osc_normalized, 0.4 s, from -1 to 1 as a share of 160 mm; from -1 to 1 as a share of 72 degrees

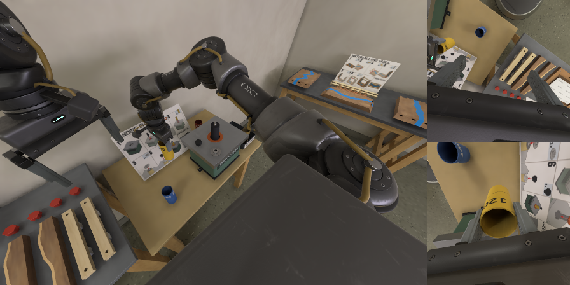R 595 -154 263, 1 0 -100, 98 19 1, 51. L 404 30 543, 0 0 -100, -42 91 0, 110. Base. Camera 110 -50 783, 51 -43 -75, -64 -77 0

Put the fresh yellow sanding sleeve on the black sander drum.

[-0.104, -0.441, 0.399, 0.005, 0.000, 0.008, 0.11, 0.000, 0.000, 0.000, 0.000, 0.000, 0.000, -1.00, 0.000, 0.000, 0.000]
